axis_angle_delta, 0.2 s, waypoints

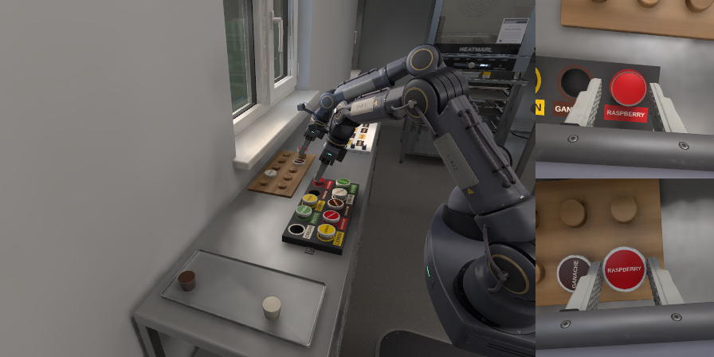R 633 -376 53, 42 0 -91, 1 -100 0, 46. L 519 -172 64, 34 0 -94, 0 -100 0, 48. Base. Camera 335 729 556, 33 -81 -49, -93 -37 -3

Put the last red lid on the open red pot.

right position: -2.0 3.5 2.5; rotation: -0.75 -0.51 0.44 0.4; gripper: 4.4
left position: -0.3 8.1 2.3; rotation: 0.15 0.26 -0.95 0.2
base: 0.0 0.0 0.0
